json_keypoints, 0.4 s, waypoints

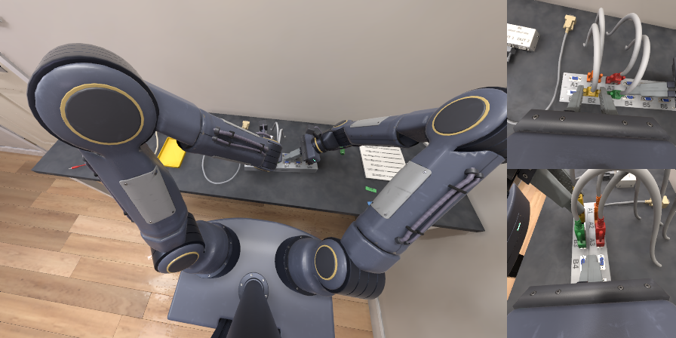R 434 -78 850, -7 72 -69, 99 11 1, 0. L 403 23 897, 56 5 -82, 11 -99 1, 30. Camera 35 9 1433, 49 7 -87, 14 -99 0
{"right": {"points": [442.5, -164.8, 933.1, 423.8, -79.4, 850.3, 443.7, -77.2, 850.5]}, "left": {"points": [335.7, 16.1, 995.4, 406.1, -2.2, 896.8, 400.8, 47.3, 896.4]}}

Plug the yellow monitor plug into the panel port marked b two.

{"right": {"points": [441.3, -163.0, 922.0, 422.3, -79.7, 837.2, 442.2, -77.5, 837.2]}, "left": {"points": [336.8, 9.7, 989.1, 405.6, 6.1, 890.4, 403.5, 26.0, 890.2]}}
